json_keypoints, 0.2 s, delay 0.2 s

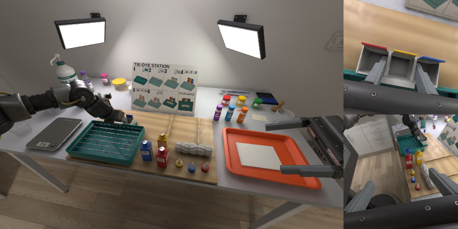R 355 -219 301, 13 90 -42, 99 -13 3, 110. L 646 353 56, 52 -3 -86, -6 -100 0, 54. Camera 135 9 563, 76 8 -65, 11 -99 0
{"right": {"points": [339.0, -327.1, 351.5, 290.5, -211.0, 298.7, 419.3, -227.9, 303.1]}, "left": {"points": [583.5, 357.1, 158.2, 643.2, 315.9, 55.6, 647.9, 390.2, 55.5]}}

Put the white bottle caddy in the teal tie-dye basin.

{"right": {"points": [338.9, -327.1, 351.5, 290.3, -210.9, 298.7, 419.2, -227.9, 303.2]}, "left": {"points": [583.8, 357.0, 155.5, 643.0, 308.8, 53.0, 648.6, 397.1, 52.9]}}
